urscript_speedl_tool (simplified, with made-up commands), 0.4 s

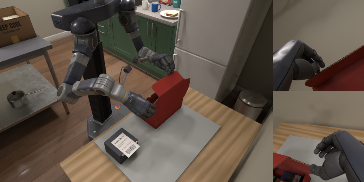R 55 583 578, 48 74 47, 70 0 -71, 24, tips 15 27 125, 21 66 126, 4 66 126, -12 67 122, -27 69 110. L 162 543 785, 47 47 -75, -26 88 39, 0, tips 14 -61 116, 22 -53 125, 3 -48 124, -12 -47 122, -27 -49 109. Base. Camera 1618, -1 65 76, 100 1 0

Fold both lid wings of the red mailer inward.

right: speedl(in_tool([0.001, -0.001, 0.000, 0.00, 0.00, 0.00]), a=5)
right: rq_move(191)
right: set_thumb([0.000, 0.000, 0.000])
right: set_index([0.000, 0.000, 0.000])
right: set_middle([0.000, 0.000, 0.000])
right: set_ring([0.000, 0.000, 0.000])
right: set_little([0.000, 0.000, 0.000])
left: speedl(in_tool([-0.027, -0.011, -0.037, 0.00, 0.00, 0.00]), a=5)
left: rq_move(255)
left: set_thumb([-0.004, 0.016, 0.001])
left: set_index([0.003, -0.007, 0.007])
left: set_middle([-0.001, -0.007, 0.002])
left: set_ring([0.000, -0.010, 0.000])
left: set_little([0.000, -0.010, 0.000])
set_base([0.000, 0.000, 0.000])
